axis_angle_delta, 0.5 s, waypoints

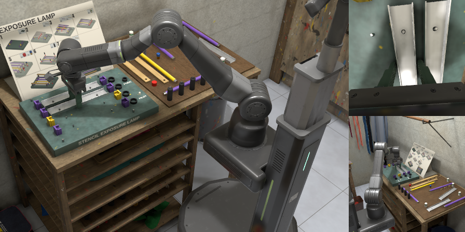R 516 487 51, 0 0 -100, 100 -4 0, 45. Base. Camera -714 1057 1135, 57 -50 -65, -62 -78 5

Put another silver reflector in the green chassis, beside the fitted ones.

position: -0.1 -8.1 4.4; rotation: 0.03 0.01 1.00 10.7; gripper: 5.1
base: 0.0 0.0 0.0
